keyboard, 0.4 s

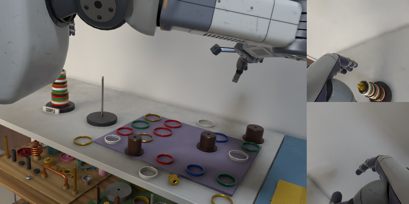R 343 209 987, 27 87 41, 23 -48 85, 81, tips 50 13 104, 21 89 126, 4 129 119, -14 119 115, -30 101 101. L -326 130 1126, 0 100 0, -14 0 -99, 96, tips 15 12 123, 21 -106 124, 4 -106 125, -13 -107 122, -28 -104 102. Base. Camera 468, 2 32 95, 100 -7 0

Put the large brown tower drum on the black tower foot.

R> d69 f7 w25 i2 e5 j1 middle 0 1 0 ring -1 6 -2 little -1 5 -1
